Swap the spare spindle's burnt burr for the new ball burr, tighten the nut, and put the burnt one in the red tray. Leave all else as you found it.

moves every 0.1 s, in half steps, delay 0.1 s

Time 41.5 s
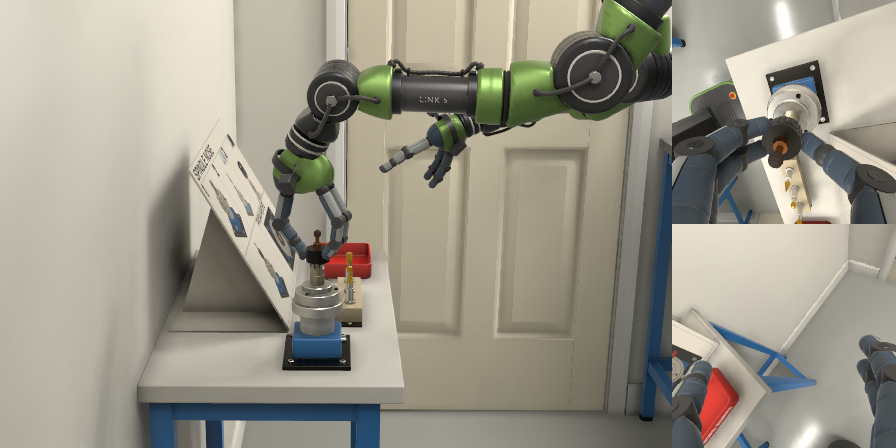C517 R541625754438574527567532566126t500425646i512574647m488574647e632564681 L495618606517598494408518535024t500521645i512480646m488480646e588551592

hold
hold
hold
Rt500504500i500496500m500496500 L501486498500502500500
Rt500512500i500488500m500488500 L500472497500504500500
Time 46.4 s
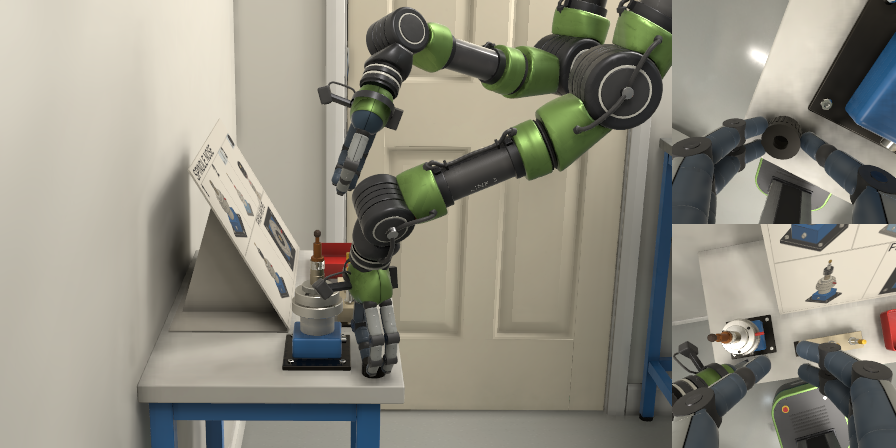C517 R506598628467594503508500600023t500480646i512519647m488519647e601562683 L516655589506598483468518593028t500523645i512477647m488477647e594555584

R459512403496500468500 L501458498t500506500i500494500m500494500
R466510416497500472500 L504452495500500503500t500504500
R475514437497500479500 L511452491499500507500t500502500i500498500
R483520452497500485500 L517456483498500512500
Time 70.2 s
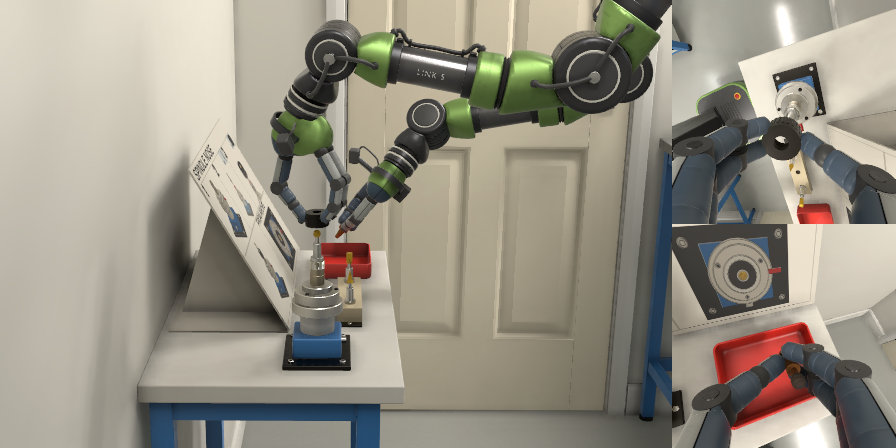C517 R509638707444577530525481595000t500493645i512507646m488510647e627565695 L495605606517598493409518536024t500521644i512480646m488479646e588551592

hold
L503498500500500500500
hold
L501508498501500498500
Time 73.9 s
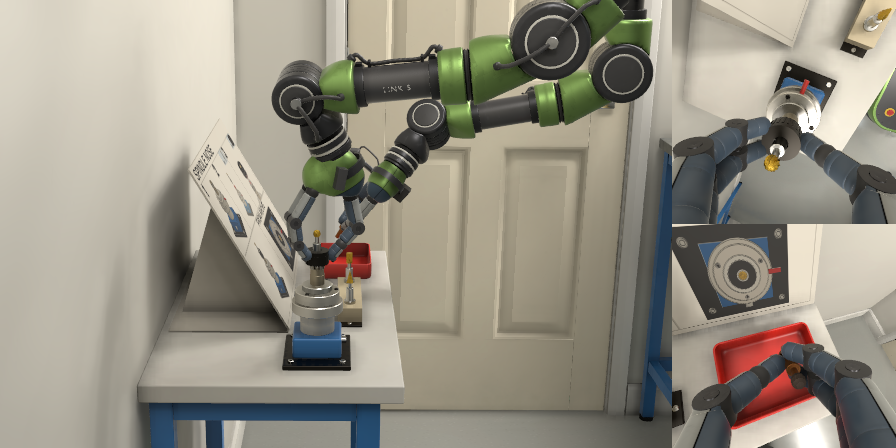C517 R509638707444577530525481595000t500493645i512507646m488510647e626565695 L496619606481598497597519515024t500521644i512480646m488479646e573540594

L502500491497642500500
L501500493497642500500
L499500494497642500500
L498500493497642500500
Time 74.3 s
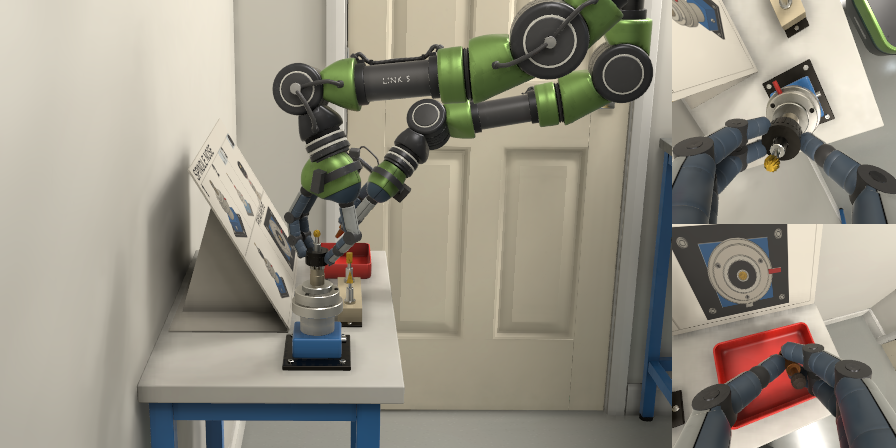C517 R509638707444577530525481595000t500493645i512507646m488510647e626565695 L496619605485598512577519439024t500521644i512480646m488479646e574541596

L497500495499642502500
L497500495499642502500t500486496
L497500497497642503500
L496500499497642503500
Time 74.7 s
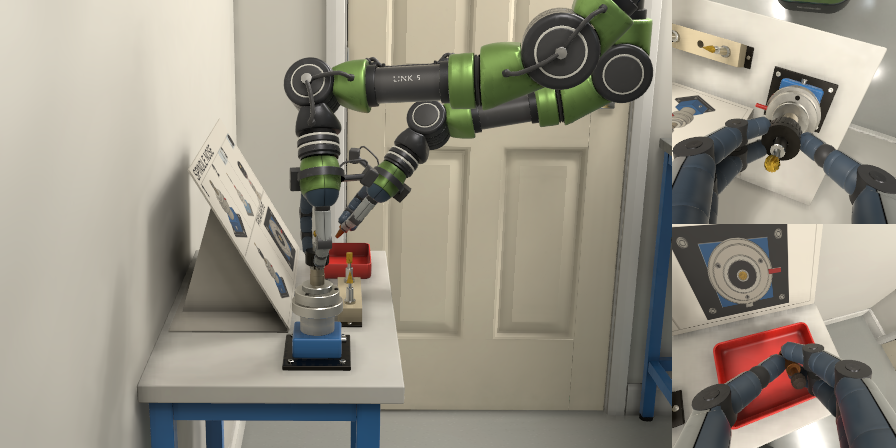C517 R509638707444577530525481595000t500493645i512507646m488510647e626565695 L496619605499598519507519402024t500521644i512480646m488479646e579545596

L496500499500642503500
L497502500500640503500
L496500502500638503500
L497500503500624503500
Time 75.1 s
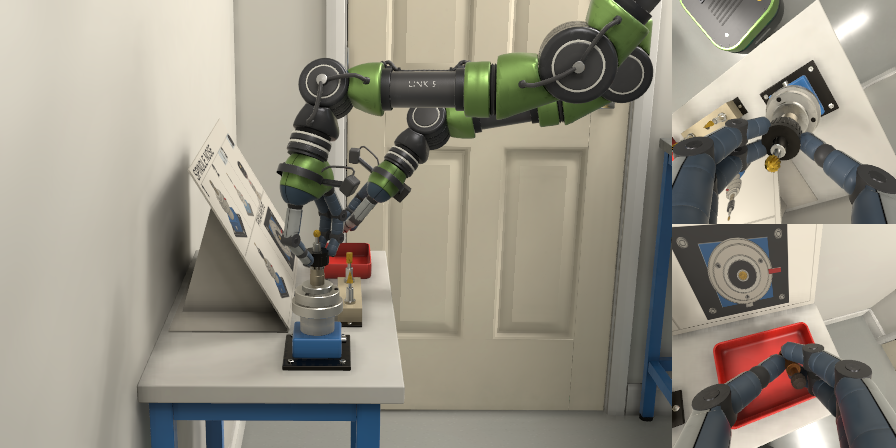C517 R509638707444577530525481595000t500493645i512507646m488510647e626565695 L495619605513598513432519429024t500521644i512480646m488479646e584549595

L499500502502604501500
L499500502502578501500
L500500500502554501500
L500500500502532501500
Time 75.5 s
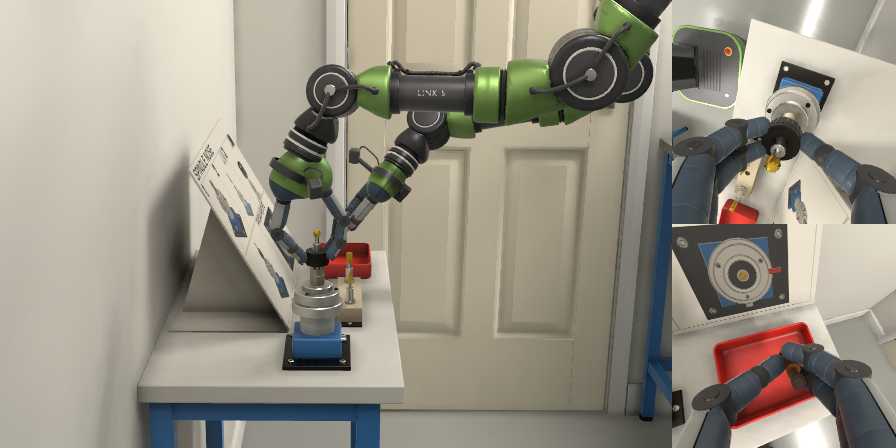C517 R509638707444577530525481595000t500493645i512507646m488510647e626565695 L495619605518598504404518480024t500521644i512480646m488479646e587551593

hold
hold
hold
hold
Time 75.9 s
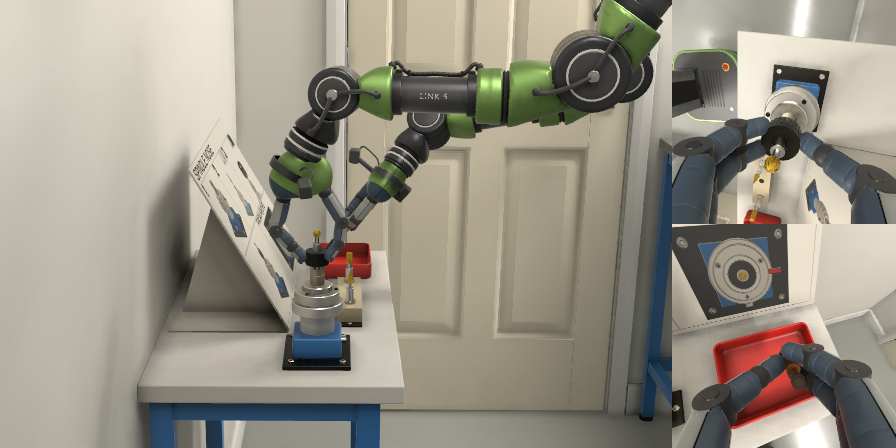C517 R509638707444577530525481595000t500493645i512507646m488510647e626565695 L495619605517599501402517499024t500520644i512479646m488479646e588551593

L503500500500496497500t500491498i500511497m500512496
L503500500500492497500t500497499i500504499m500504499
L503500500500476500500t500501500i500499500m500499500
L504502498500456500500t500502500i500498500m500498500
L505502497500428500500t500503500i500497500m500497500
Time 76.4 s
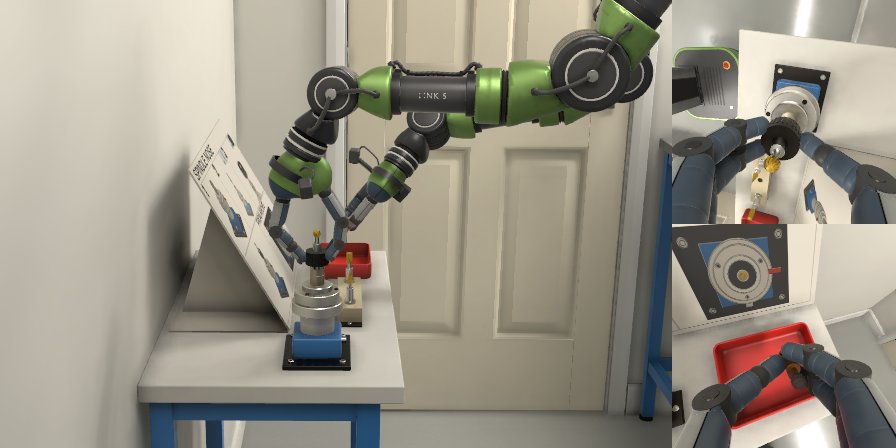C517 R509638707444577530525481595000t500493645i512507646m488510647e626565695 L495619605518598501402518494026t500521644i512478646m488478647e587551593

L505500497501402498500t500504500i500496500m500496500
L505498497500380500500t500506500i500495500m500496500
L505498497498366499500t500506501
L505498497498360499500t500503501
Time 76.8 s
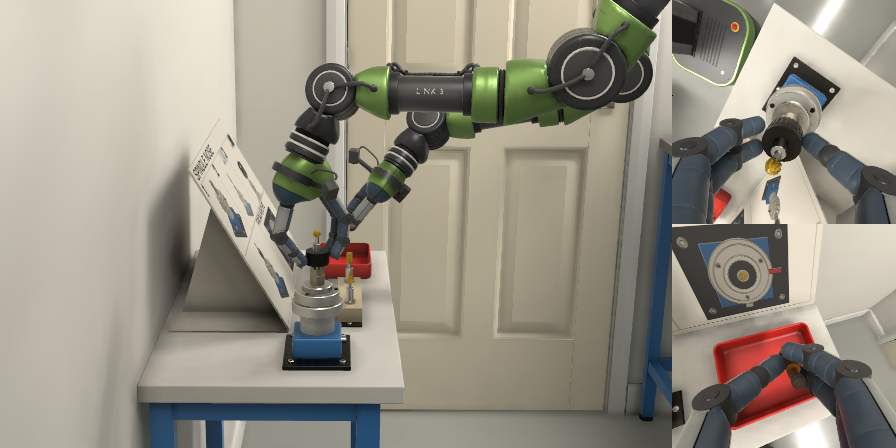C517 R509638707444577530525481595000t500493645i512507646m488510647e627565695 L495620605515598511417519447035t500526645i512474647m488474647e586550594

L504498495498358499500
L503498497497358500500
L504498498497356500500
L506498499498356499500
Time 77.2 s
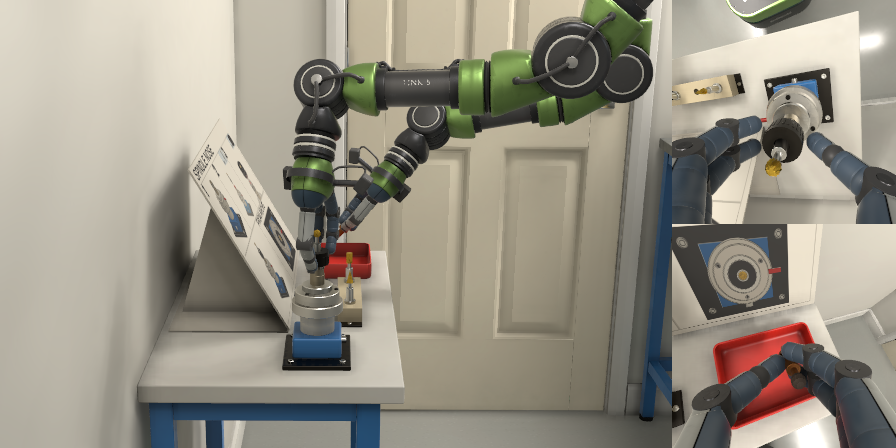C517 R509638707444577530525481595000t500493645i512507646m488510647e627565695 L496620605503598519483519403040t500529646i512472647m488472647e581547596

L507496498500356500500
L507496498498358499500
L507498501500358497500
L504498501500358497500
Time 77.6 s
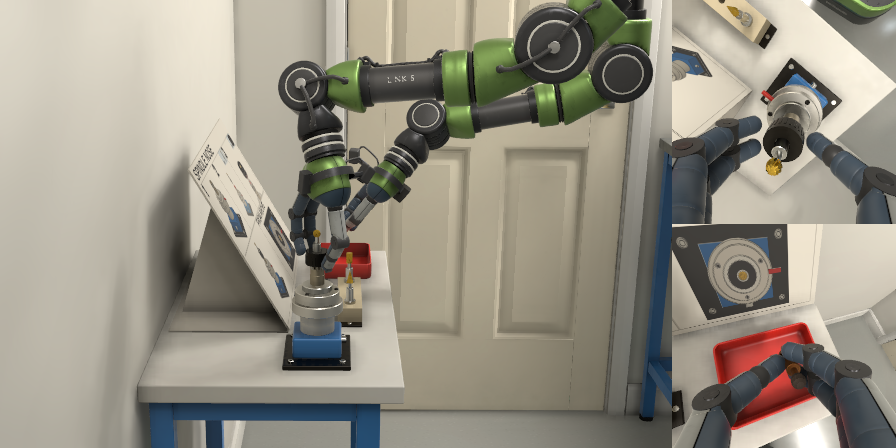C517 R509638707444577530525481595000t500493645i512507646m488510647e627565695 L496620605488598514561519423040t500529646i512472647m488472647e575542596

L504498501501356498500
L504498501501356498500
L504498501501356498500
L504498501501358498500
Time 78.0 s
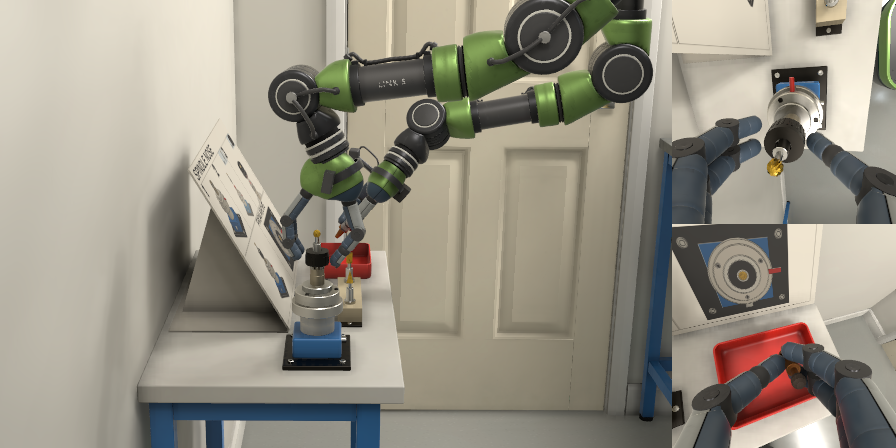C517 R509638707444577530525481595000t500493645i512507646m488510647e627565695 L496620606482598503597519484040t500529646i512472647m488472647e572539595

L502498501501358498500
L502498501501356498500
L500498503500356500500
L502500501500356500500
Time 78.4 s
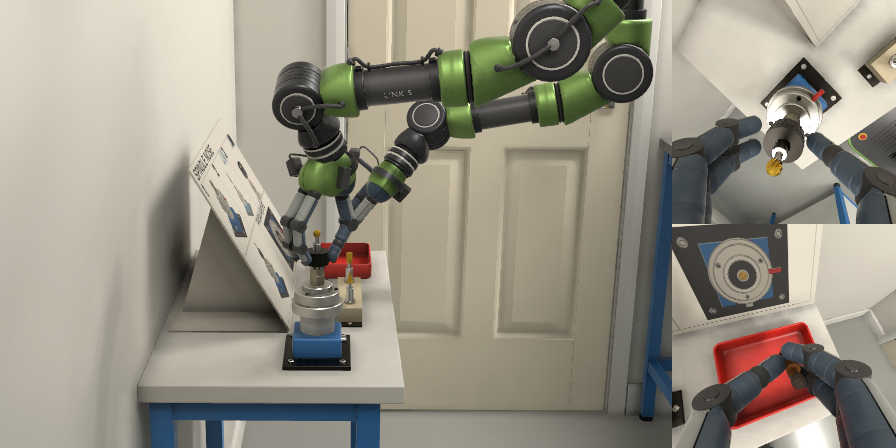C517 R509638707444577530525481595000t500493645i512507646m488510647e627565695 L496620606486598488577518561040t500529646i512472647m488472647e574541592

L502498501502356501500
L501498498502356501500
L500498500502358501500
L498498499502358501500
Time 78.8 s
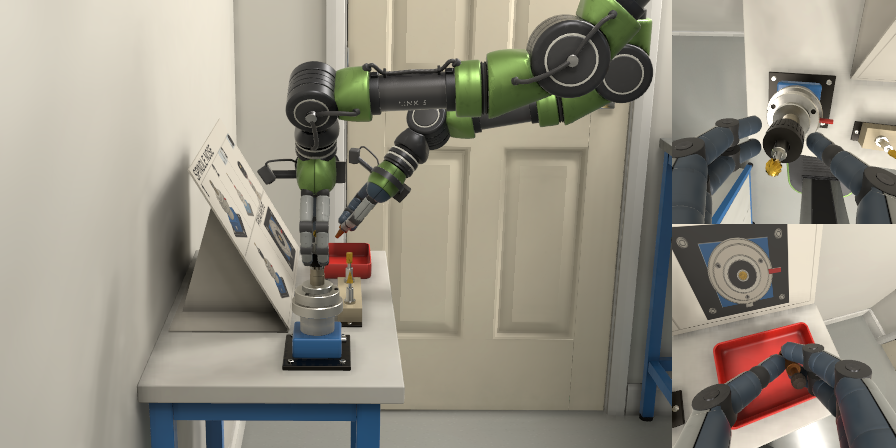C517 R509638707444577530525481595000t500493645i512507646m488510647e627565695 L496620606502598481495519598040t500529646i512472647m488472647e581547591

L498500499502360501500
L498498499500374503500
L500498500500394503500
L500498500500422503500
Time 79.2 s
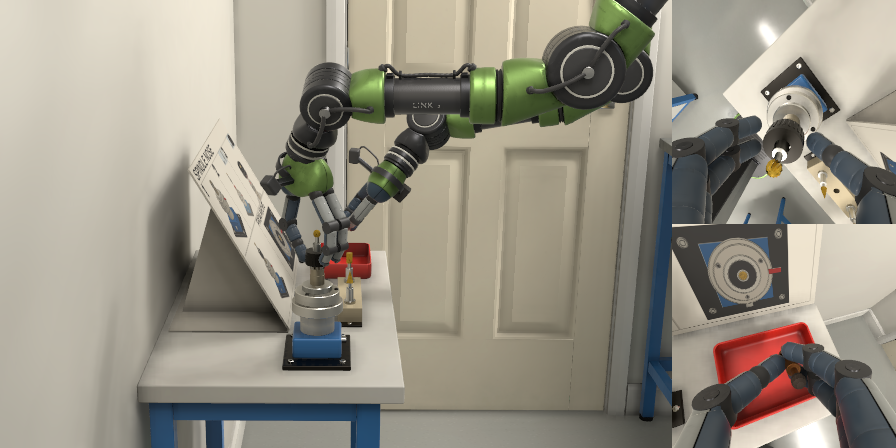C517 R509638707444577530525481595000t500493645i512507646m488510647e627565695 L495620605514598487431519570040t500529646i512472647m488472647e585550591

L503500500500446503500
L503500500499470502500
hold
L501498498500496500500
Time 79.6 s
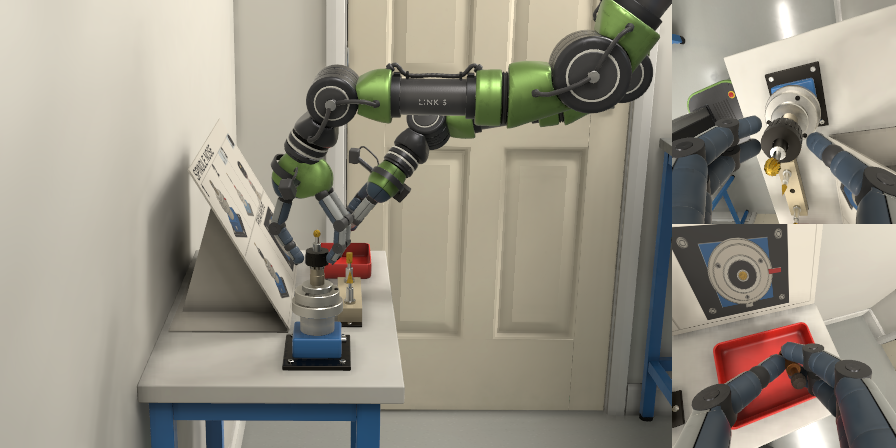C517 R509638707444577530525481595000t500493645i512507646m488510647e627565695 L495620606517598495407518531040t500529646i512472647m488472647e587551592

hold
hold
L503498500
Lt500491500i500508500m500506500
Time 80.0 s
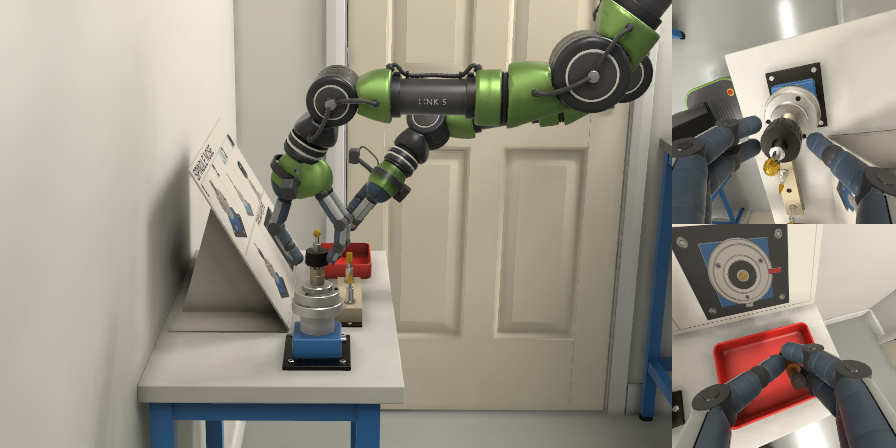C517 R509638707444577530525481595000t500493645i512507646m488510647e627565695 L495620606517598495406518530040t500529646i512472647m488472647e587551592

Lt500490500i500511500
L504498498t500495500i500505500
L504498498500502500500m500506500
Lt500492497i500506498m500505498
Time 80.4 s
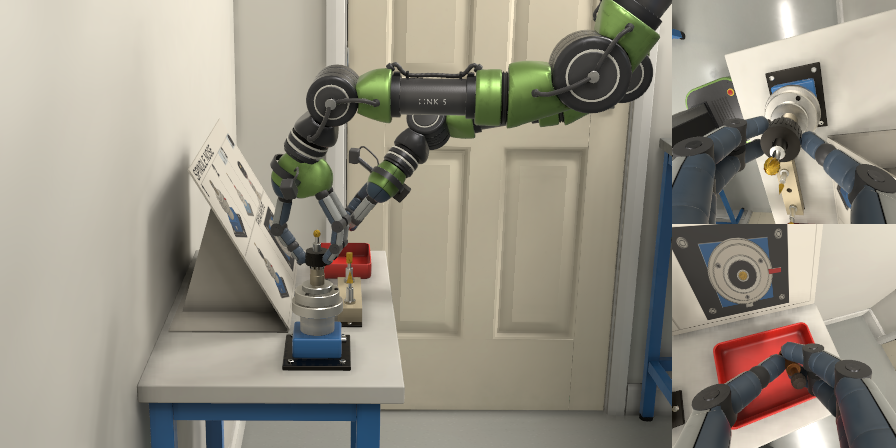C517 R509638707444577530525481595000t500493645i512507646m488510647e627565695 L495620606517598495406518530028t500523646i512478647m488477647e587551592

L503498500500504500500t500478491i500517494m500514495
L503498500499512502500t500471487i500521492m500519492
L503496500499526502500t500471486i500521492m500520492
L504496501500548500500t500470485i500524490m500522491
